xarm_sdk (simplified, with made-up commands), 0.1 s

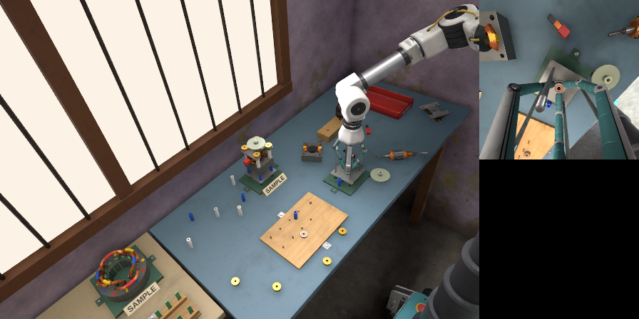R 497 -118 51, 0 1 -100, -100 -3 0, 20, tips 0 -16 199, 13 8 199, -15 9 199. Base. Camera 5 688 1004, 61 -42 -68, -67 -73 -15
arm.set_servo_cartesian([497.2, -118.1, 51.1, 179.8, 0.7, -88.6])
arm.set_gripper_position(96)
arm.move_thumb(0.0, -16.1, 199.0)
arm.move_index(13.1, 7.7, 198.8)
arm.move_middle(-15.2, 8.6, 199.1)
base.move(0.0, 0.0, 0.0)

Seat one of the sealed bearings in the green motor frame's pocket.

arm.set_servo_cartesian([497.3, -118.8, 50.9, 179.8, 0.7, -88.6])
arm.set_gripper_position(106)
arm.move_thumb(0.0, -17.6, 199.0)
arm.move_index(13.9, 8.1, 198.8)
arm.move_middle(-15.7, 9.0, 199.0)
base.move(-0.1, 0.0, 0.0)
